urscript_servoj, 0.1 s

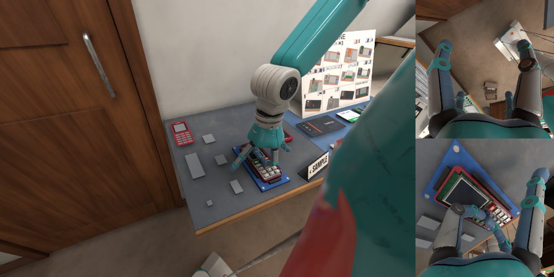R joints 54 74 -108 123 57 -50 -84, 217 -355 828, -15 1 -99, -90 41 14, 2, tips 0 -8 111, 91 0 113, 0 8 111, -94 0 111. L joints 85 54 -58 99 -81 104 -25, 452 200 1199, 0 0 -100, 0 -100 0, 126, tips 0 73 123, 73 0 123, 0 -73 123, -73 0 123. Torso joints 565. Base. Head -45 43. Camera 135 -59 1164, 52 -52 -68, -71 -71 0
servoj([0.9445, 1.2896, -1.8858, 2.1548, 0.9957, -0.8686, -1.4629]) # right
rq_move(250) # right
set_thumb([0.000, -0.008, 0.111]) # right
set_index([0.091, 0.000, 0.113]) # right
set_middle([0.000, 0.008, 0.111]) # right
set_ring([-0.094, 0.000, 0.111]) # right
servoj([1.4806, 0.9422, -1.0128, 1.7351, -1.4178, 1.8093, -0.4426]) # left
rq_move(0) # left
set_thumb([0.000, 0.073, 0.123]) # left
set_index([0.073, 0.000, 0.123]) # left
set_middle([0.000, -0.073, 0.123]) # left
set_ring([-0.073, 0.000, 0.123]) # left
set_torso([0.565])
set_base([0.000, 0.000, 0.0000])
set_head([-0.7844, 0.7510])

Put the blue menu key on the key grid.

servoj([0.9496, 1.2839, -1.8835, 2.1462, 1.0067, -0.8689, -1.4690]) # right
rq_move(254) # right
set_thumb([0.000, -0.007, 0.111]) # right
set_index([0.094, 0.000, 0.109]) # right
set_middle([0.000, 0.006, 0.110]) # right
set_base([0.000, 0.000, -0.0001])
